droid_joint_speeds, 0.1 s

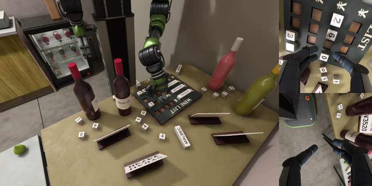R joints -2 -61 144 0 -104 2, 110 -221 1046, 33 -1 -95, 95 0 33, 37, tips 0 -28 146, 12 26 146, -12 26 146. L joints -35 -4 86 -33 -66 -112, 411 42 885, -7 -4 -100, 91 40 -8, 36, tips 0 27 145, 12 -26 147, -12 -26 147. Torso joints 831. Base. Camera 794 -213 1389, -64 28 -72, 40 92 -1

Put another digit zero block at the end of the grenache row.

[-0.06, -0.01, 0.00, 0.02, 0.01, 0.06, 0.70, 0.000, 0.000, 0.000, 0.000, 0.000, 0.000, 0.000, 0.000, 0.000, -0.05, 0.64, -0.86, 0.22, -0.32, 0.73, 0.71, 0.000, 0.011, 0.001, 0.000, 0.000, 0.000, 0.000, 0.000, 0.000, 0.000, 0.000, 0.000, 0.00]
